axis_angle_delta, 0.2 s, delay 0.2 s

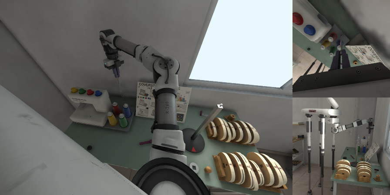R 641 478 1115, -1 0 -100, 98 -21 -1, 7. Base. Head 29 46. Camera 241 39 1480, 61 33 -72, 48 -88 0

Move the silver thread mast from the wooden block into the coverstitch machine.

position: 0.2 0.2 -1.7; gripper: 0.0
